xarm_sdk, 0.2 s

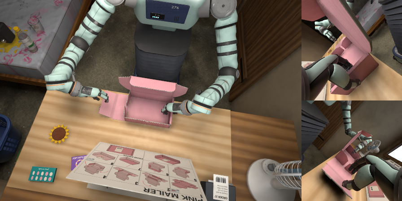R 524 -235 835, 1 30 -95, 1 95 30, 30, tips 12 18 105, 17 61 105, 3 61 105. L 526 89 801, 0 -1 -100, 1 100 -1, 24, tips 13 -20 104, 17 -57 105, 4 -57 105. Base. Camera 820 -4 1600, -39 -1 -92, -14 99 5
right.set_servo_cartesian([524.2, -235.1, 834.8, 162.2, 0.1, 179.5])
right.set_gripper_position(320)
right.move_thumb(12.5, 17.7, 104.7)
right.move_index(17.5, 60.7, 105.5)
right.move_middle(3.4, 60.6, 105.0)
left.set_servo_cartesian([525.7, 88.7, 800.8, -179.4, 0.0, 179.5])
left.set_gripper_position(255)
left.move_thumb(12.6, -20.4, 104.2)
left.move_index(16.9, -57.4, 104.7)
left.move_middle(3.5, -57.1, 105.2)
base.move(0.0, 0.0, 0.0)

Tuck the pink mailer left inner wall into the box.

right.set_servo_cartesian([524.3, -235.1, 834.0, 162.3, 0.1, 179.5])
right.set_gripper_position(321)
right.move_thumb(12.9, 17.9, 104.1)
right.move_index(17.5, 61.1, 105.2)
right.move_middle(3.8, 60.5, 104.5)
left.set_servo_cartesian([525.1, 88.9, 828.2, -177.6, 0.1, 179.5])
left.set_gripper_position(252)
left.move_thumb(12.8, -20.5, 104.2)
left.move_index(17.0, -57.6, 104.8)
left.move_middle(3.6, -57.6, 105.4)
base.move(0.1, 0.0, 0.0)
